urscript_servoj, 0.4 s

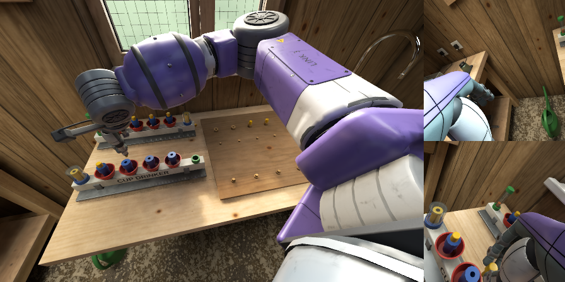R joints 129 36 -106 112 59 -71 84, 539 -76 154, 0 0 -100, 100 -1 0, 6, tips 15 35 124, 25 55 126, 7 56 125, -10 42 56. L joints 125 89 -59 121 91 -92 32, 399 361 340, 0 0 -100, -100 0 0, 96, tips 15 12 123, 21 -106 124, 4 -106 125, -13 -107 122. Torso joints 429. Base. Head -44 44. Camera 147 -57 475, 52 -50 -70, -69 -72 0
servoj([2.2493, 0.6322, -1.8461, 1.9557, 1.0334, -1.2465, 1.4679]) # right
rq_move(240) # right
set_thumb([0.015, 0.035, 0.124]) # right
set_index([0.025, 0.055, 0.126]) # right
set_middle([0.007, 0.056, 0.125]) # right
set_ring([-0.010, 0.042, 0.056]) # right
servoj([2.1746, 1.5495, -1.0370, 2.1120, 1.5812, -1.6075, 0.5609]) # left
rq_move(0) # left
set_thumb([0.015, 0.012, 0.123]) # left
set_index([0.021, -0.106, 0.124]) # left
set_middle([0.004, -0.106, 0.125]) # left
set_ring([-0.013, -0.107, 0.122]) # left
set_torso([0.429])
set_base([0.000, 0.000, 0.0000])
set_head([-0.7648, 0.7686])

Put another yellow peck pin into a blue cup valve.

servoj([2.2157, 0.5992, -1.8498, 1.9415, 0.9959, -1.2443, 1.5013]) # right
rq_move(255) # right
set_thumb([0.017, 0.048, 0.120]) # right
set_index([0.023, 0.048, 0.123]) # right
set_middle([0.006, 0.050, 0.122]) # right
set_ring([-0.010, 0.042, 0.057]) # right
servoj([2.1743, 1.5504, -1.0373, 2.1116, 1.5823, -1.6061, 0.5602]) # left
set_base([0.000, 0.000, -0.0002])
